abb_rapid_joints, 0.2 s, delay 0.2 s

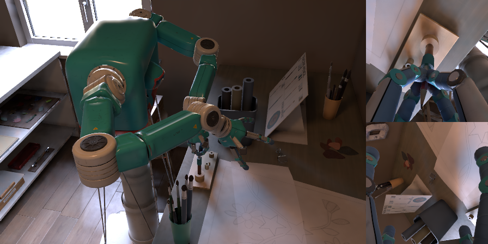R joints 31 92 -28 127 79 -45 -109, 458 -326 371, 61 36 -70, -78 43 -46, 126, tips 0 -73 123, 72 0 123, 0 73 123, -72 0 123. L joints 82 -4 -88 81 -105 78 -11, 301 -123 154, 6 1 -100, -41 -91 -3, 1, tips 0 5 122, 7 0 122, 0 -9 122, -6 0 121. Torso joints 545. Base. Camera 352 -1133 1031, -9 81 -59, 100 8 -4
T_ROB_R: MoveAbsJ [31.0,92.1,-28.3,127.3,79.3,-44.8,-109.2], vmax, fine, tool0;
T_ROB_R: g_MoveTo 126.1;
T_ROB_R: Set_thumb [0.0,-72.7,123.2];
T_ROB_R: Set_index [72.4,0.0,123.3];
T_ROB_R: Set_middle [0.0,72.6,123.3];
T_ROB_R: Set_ring [-72.3,0.0,123.2];
T_ROB_L: MoveAbsJ [82.0,-4.3,-88.2,80.7,-105.3,77.9,-11.4], vmax, fine, tool0;
T_ROB_L: g_MoveTo 0.8;
T_ROB_L: Set_thumb [0.0,4.7,121.7];
T_ROB_L: Set_index [6.7,0.0,121.7];
T_ROB_L: Set_middle [0.0,-9.4,122.1];
T_ROB_L: Set_ring [-6.3,0.0,120.9];
Set_torso [544.7];
Set_base [0.0,0.0,0.0];

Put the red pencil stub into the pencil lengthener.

T_ROB_R: MoveAbsJ [31.0,92.1,-28.3,127.3,79.2,-44.8,-109.1], vmax, fine, tool0;
T_ROB_R: Set_thumb [0.0,-72.5,123.2];
T_ROB_R: Set_index [72.3,0.0,123.3];
T_ROB_R: Set_middle [0.0,73.4,123.8];
T_ROB_R: Set_ring [-72.4,0.0,123.2];
T_ROB_L: MoveAbsJ [81.4,-4.7,-88.9,79.9,-105.8,77.3,-11.6], vmax, fine, tool0;
T_ROB_L: g_MoveTo 0.0;
T_ROB_L: Set_thumb [0.0,-16.1,105.8];
T_ROB_L: Set_index [-23.3,-1.0,96.5];
T_ROB_L: Set_middle [0.0,22.1,96.8];
T_ROB_L: Set_ring [22.4,0.0,96.5];
